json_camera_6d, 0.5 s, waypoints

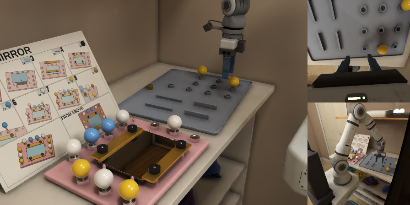R 254 -104 1110, -1 91 41, 45 -37 81, 54. Base. Camera 475, 0 -91 -41
{"arm": {"position": [0.254, -0.104, 1.110], "rotation": [-0.891, -0.196, 0.409, 0.453, -0.365, 0.813], "gripper": 0.054}, "base": [0.000, 0.000, 0.000]}

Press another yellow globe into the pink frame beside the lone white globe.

{"arm": {"position": [0.299, -0.125, 1.193], "rotation": [-0.883, -0.200, 0.424, 0.469, -0.366, 0.804], "gripper": 0.054}, "base": [0.000, 0.000, 0.000]}
